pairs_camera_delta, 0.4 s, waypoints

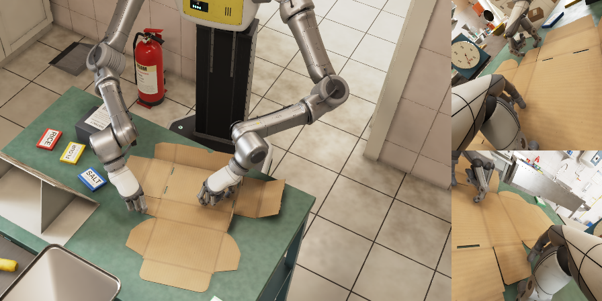R -275 172 1870, 9 67 73, 53 59 -61, 22, tips 15 24 122, 17 77 123, 6 47 80, -11 43 72. L -32 155 1892, -4 66 75, 88 -32 34, 40, tips 13 -11 127, 16 -87 129, 6 -47 80, -11 -43 71. Base. Camera 2362, 5 -66 -75

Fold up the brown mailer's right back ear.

R: position x=+8 y=+3 z=-3 rotation rx=+0.1 ry=+0.0 rz=+0.1 grip=-1 thumb thumb_x=+0 thumb_y=+0 thumb_z=+0 index index_x=+0 index_y=+0 index_z=+0 middle middle_x=+0 middle_y=+1 middle_z=+0 ring ring_x=+0 ring_y=+0 ring_z=+0 | L: position x=+0 y=+12 z=+16 rotation rx=+0.3 ry=-0.2 rz=+0.3 grip=-15 thumb thumb_x=+1 thumb_y=-7 thumb_z=+1 index index_x=+0 index_y=-2 index_z=+2 middle middle_x=+0 middle_y=+0 middle_z=+0 ring ring_x=+0 ring_y=+0 ring_z=+0 | base forward=+0 left=+0 turn_left=+0.0
